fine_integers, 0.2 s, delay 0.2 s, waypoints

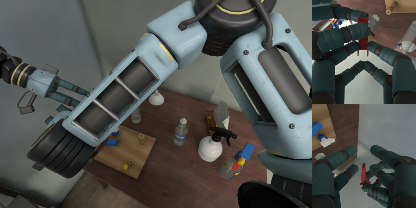R 448 91 295, 78 16 -61, 45 55 71, 19, tips 18 -18 131, 19 18 131, -19 18 131, -19 -18 131. L 492 43 325, -30 -75 -59, 78 16 -60, 10, tips 19 12 130, 19 -15 131, -19 -4 130, -19 5 130. Base. Head -23 47. Camera 128 -30 639, 63 -27 -73, -39 -92 0
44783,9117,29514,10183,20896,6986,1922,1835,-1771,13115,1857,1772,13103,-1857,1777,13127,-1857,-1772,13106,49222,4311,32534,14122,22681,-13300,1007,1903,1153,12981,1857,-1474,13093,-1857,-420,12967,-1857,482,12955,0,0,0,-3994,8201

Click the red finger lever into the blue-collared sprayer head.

43004,8510,30840,10212,20886,7017,2451,1835,-2171,13115,1857,2172,13103,-1857,2177,13127,-1857,-2172,13106,48991,6567,34182,14139,22651,-13301,0,1894,-1818,11102,1957,3026,9393,-1857,3471,9374,-1857,-3396,9332,-32,-3,7,-3985,8203
